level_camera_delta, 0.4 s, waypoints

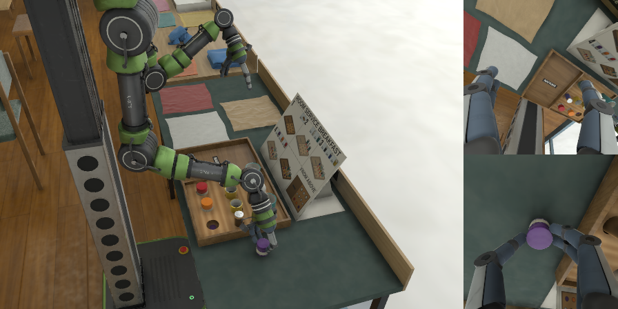R 92 1087 879, -1 100 0, -58 0 81, 37, tips 0 -31 145, 12 22 147, -12 25 146. L 13 832 1492, 0 100 0, 68 0 -73, 126, tips 0 75 145, 12 -74 147, -12 -74 147. Base. Camera 1135, 0 63 77, 100 1 0

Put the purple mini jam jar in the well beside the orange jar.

R500500500500500500482t500513497i500493497m500491498 L500500500500500500500 B500500500
